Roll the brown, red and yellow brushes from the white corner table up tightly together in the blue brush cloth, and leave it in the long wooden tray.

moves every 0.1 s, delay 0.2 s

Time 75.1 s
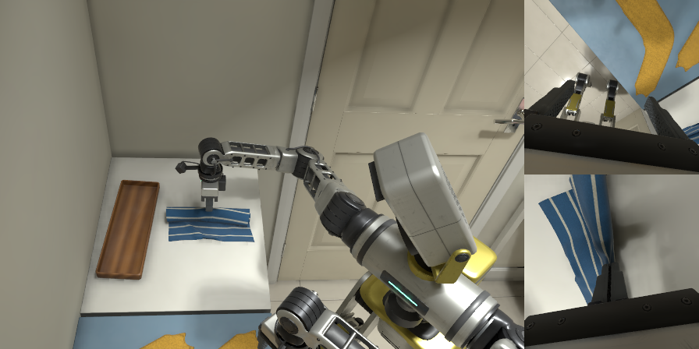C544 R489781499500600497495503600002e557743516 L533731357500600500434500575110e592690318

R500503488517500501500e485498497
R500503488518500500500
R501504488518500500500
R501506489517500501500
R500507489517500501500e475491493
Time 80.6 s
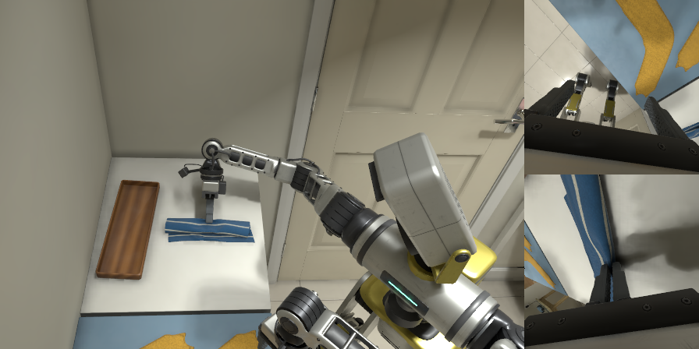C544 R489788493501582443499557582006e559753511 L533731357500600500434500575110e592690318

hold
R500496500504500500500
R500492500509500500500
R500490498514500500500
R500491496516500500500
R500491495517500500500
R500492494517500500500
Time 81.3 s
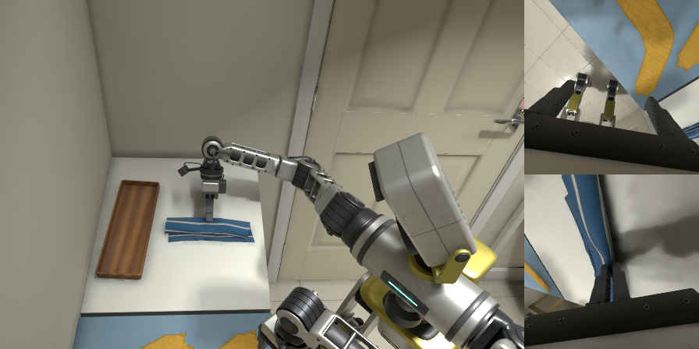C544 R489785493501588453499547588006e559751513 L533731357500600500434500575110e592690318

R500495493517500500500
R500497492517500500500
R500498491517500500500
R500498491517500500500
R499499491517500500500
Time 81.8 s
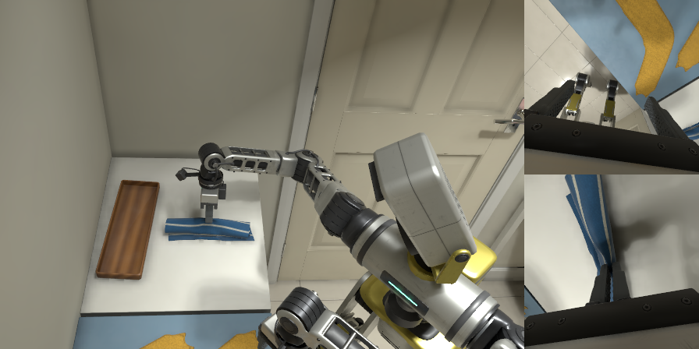C544 R489781489500599484498516599006e557745515 L533731357500600500434500575110e592690318

R500501491517500500500
R500503490517500500500e481493497
R500504490517500500500e478496494
R500503490517500500500e475491493
R500504490517500500500
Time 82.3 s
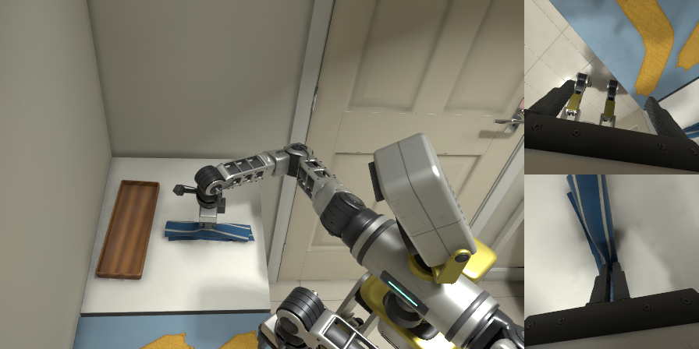C544 R489782484500599517499483599006e549739515 L533731357500600500434500575110e592690318

R500506490517500499500
R500508491517500499500
R500511491517500500500e467484483
R500512492516500500500e466483479
R500510493513500500500
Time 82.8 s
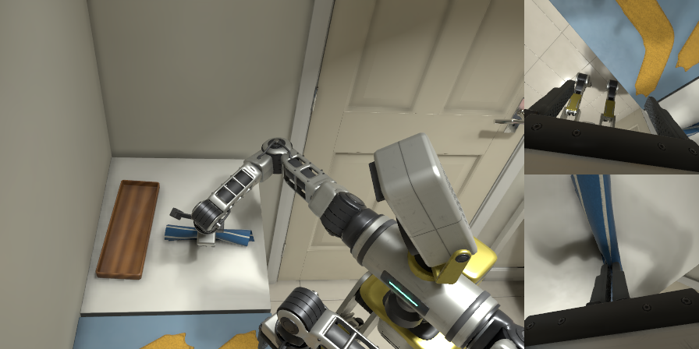C544 R489784478499588548498452588003e533731509 L533731357500600500434500575110e592690318

R501509495510500500500
R500505498506500500500
R500502499502500500511
hold
hold
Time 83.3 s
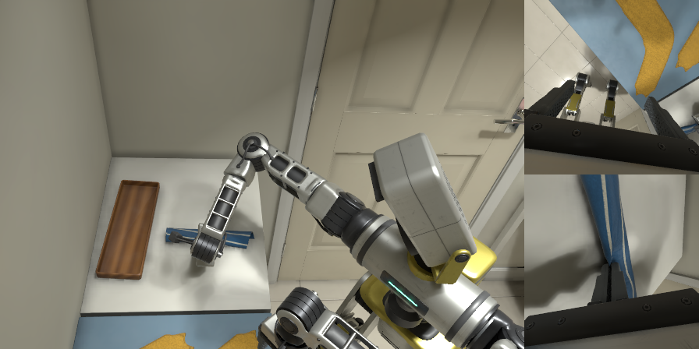C544 R489789475499574567499433574003e518720499 L533731357500600500434500575110e592690318

hold
R500499499499500499504
R500492496
R500484494497500500511
R501481495493500500500
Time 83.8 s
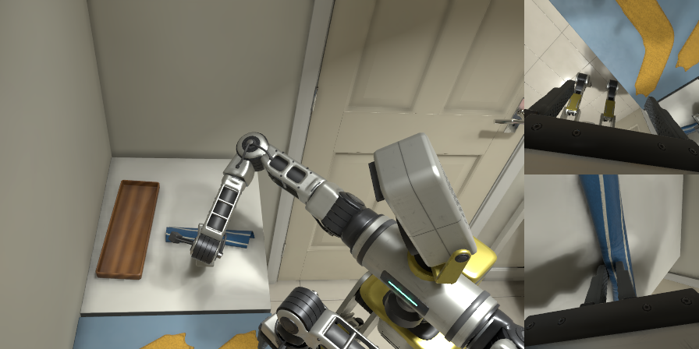C544 R489788476499574567499433574016e518719499 L533731357500600500434500575110e592690318

R501485499489500500510e523524518
R500492504485500500500e529527519
R499497508483500500511
R500500509482500500500
R500500507482500500510
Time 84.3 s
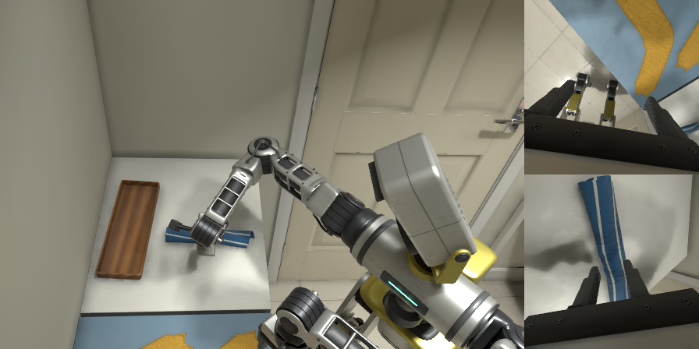C544 R489781474499584554499446584037e527729506 L533731357500600500434500575110e592690318

R500499507482500500500
R500498507482500500510
R500499507482500500500
R500499507483500500500e520510503
R500498505486500500500e515503504
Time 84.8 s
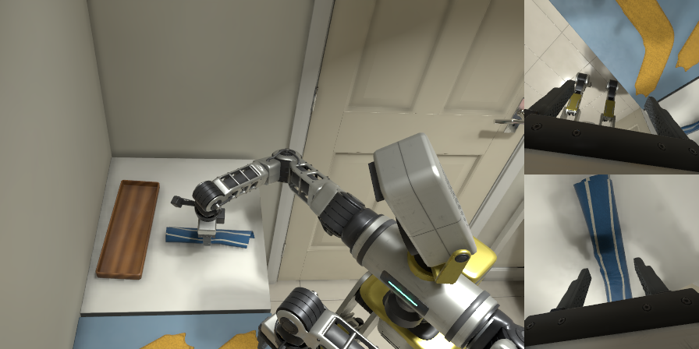C544 R489780478500597522498478597068e543743511 L533731357500600500434500575110e592690318

R500498504490500500500e510500503
hold
R500500500499500500500
hold
hold
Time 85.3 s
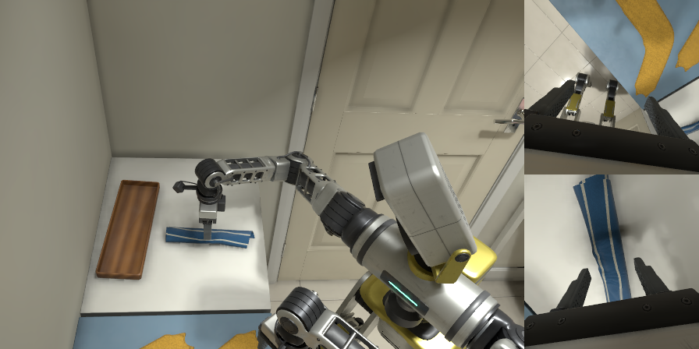C544 R489779481500600500498500600068e550746513 L533731357500600500434500575110e592690318

R500509499500501500497
R500517498
R500520499
R500519500
R500516500
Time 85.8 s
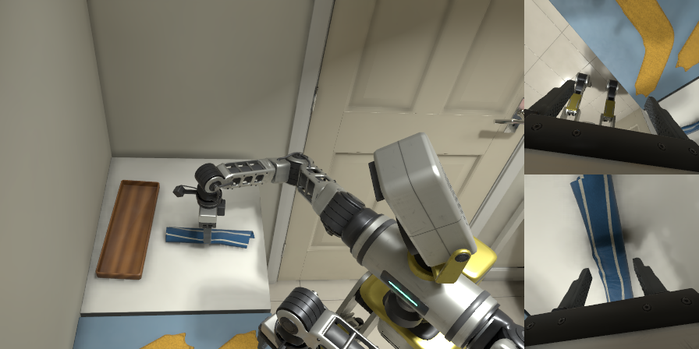C544 R489784480500600500499500600065e551747512 L533731357500600500434500575110e592690318

R500513500
R500508500
hold
hold
R500499500500500500460
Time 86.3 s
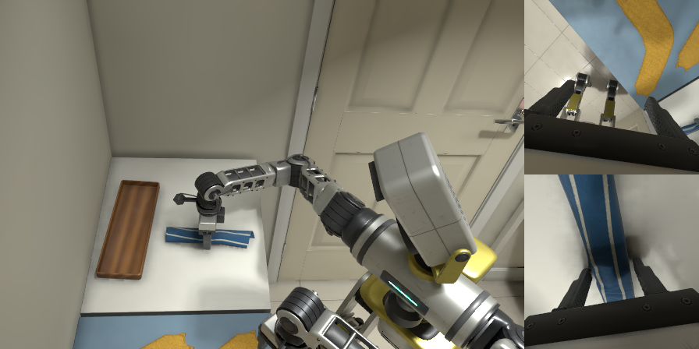C544 R489791480500600500499500600065e553748512 L533731357500600500434500575110e592690318

R500500500500500500460
R500500499500500500460
R500500501501501500490
R500501505500501500490
R501501495499499500490
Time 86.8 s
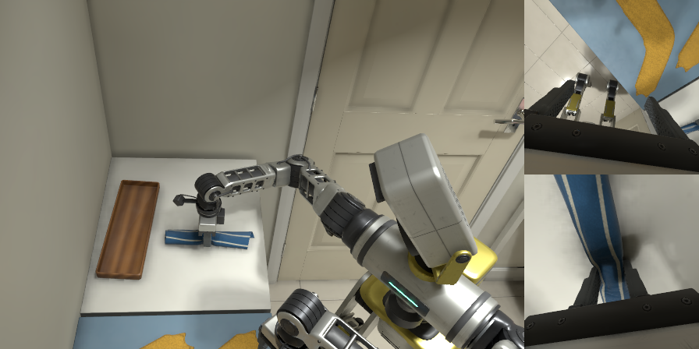C544 R489791481500600501500499600035e552748512 L533731357500600500434500575110e592690318

R500501501500500500490
R500501501500500500490
R500500500500500500490
R500500500500500500490
R500501499500500500490
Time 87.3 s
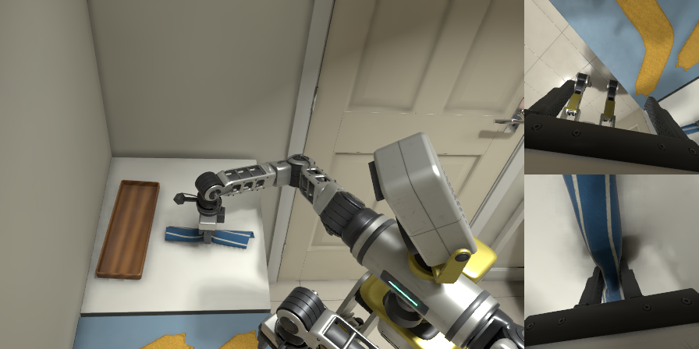C544 R489791480500600500499500600026e553748512 L533731357500600500434500575110e592690318

R500502500500500499490
R500502499500500499490
R500502499500500500491
R500501500499500500491
R500501500499500500492
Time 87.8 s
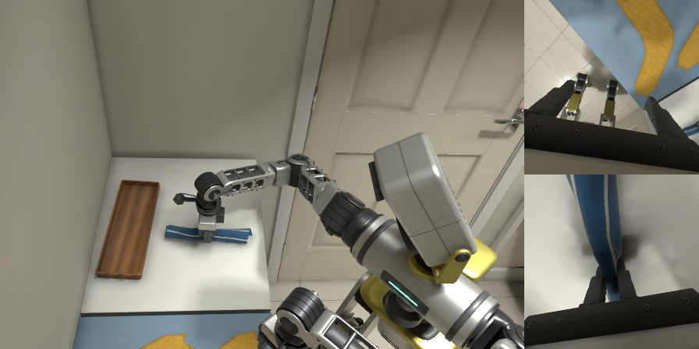C544 R489791480500600501500499600017e552748512 L533731357500600500434500575110e592690318

hold
R500499500
R500494501
R500486502500499500500
R498478504501497500500
R495475505501494501500
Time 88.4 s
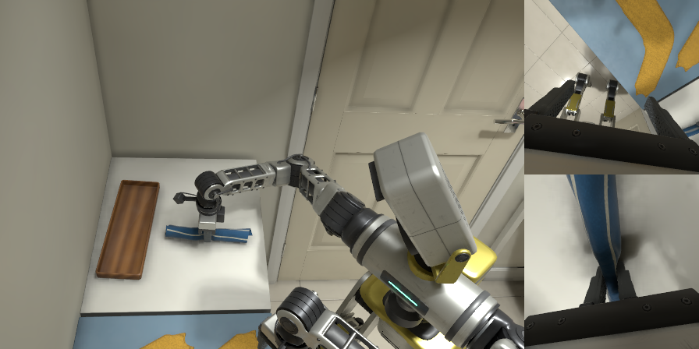C544 R489790480500600500500500600017e553748512 L533731357500600500434500575110e592690318

R490479505501487501500
R484485504502481501500
R479491503502475502500
R477495503502472503500
R477497503503471503500
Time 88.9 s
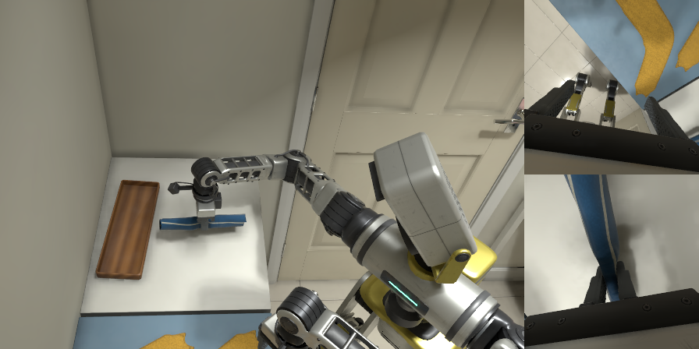C544 R485779483499600502481498598017e548744513 L533731357500600500434500575110e592690318

R477498502503471503500
R477497502503471503500
R477497503502470503500
R476497502502470503500
R476497502503471503500
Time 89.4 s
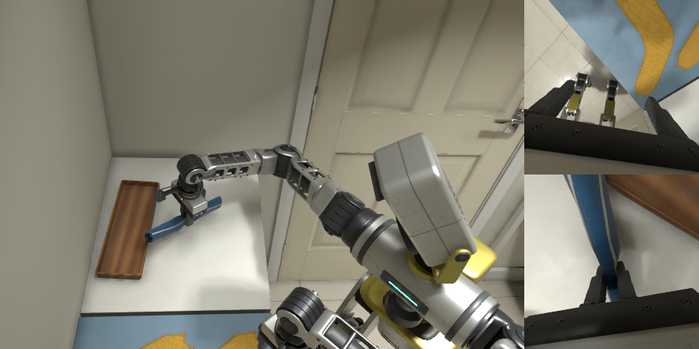C544 R472777484492600504434492574016e541738512 L533731357500600500434500575110e592690318

R477497502503471503500e487495495
R478497502503471502500e489496495
R478496501502473502500
R481497501502477502500
R487498501502483502500
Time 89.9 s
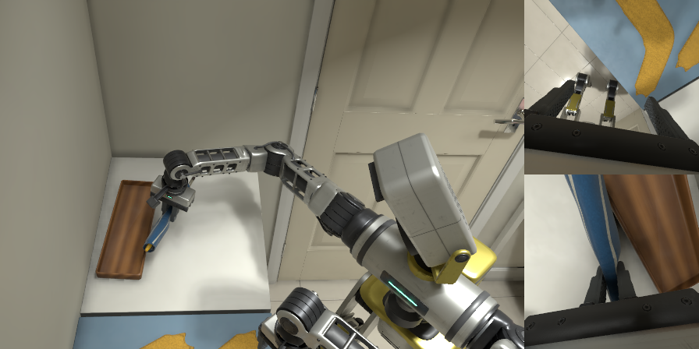C544 R460775485486599502405486528016e534734509 L533731357500600500434500575110e592690318

R493499501501489502500
R497500500
R499500500500499500500
hold
hold
